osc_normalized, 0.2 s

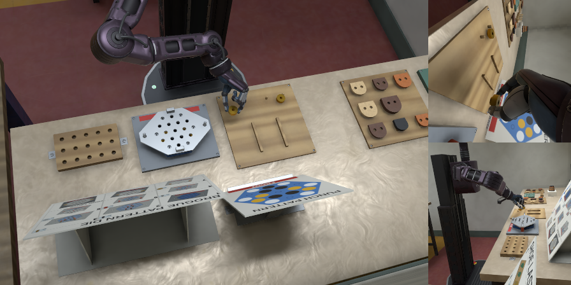R 447 -49 881, 63 -26 -73, 38 93 0, 11, tips 13 22 104, 12 54 106, 5 37 53, -9 36 47, -18 35 43. Base. Camera 964 -362 1908, -38 20 -90, 29 95 9

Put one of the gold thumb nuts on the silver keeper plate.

[0.019, -0.141, 0.042, -0.018, 0.001, 0.017, 1.00, 0.000, 0.000, 0.000, 0.000, 0.000, 0.000, 0.000, 0.000, 0.000, 0.000, 0.000, 0.000, 0.000, 0.000, 0.000, 0.000, 0.000, 0.000]
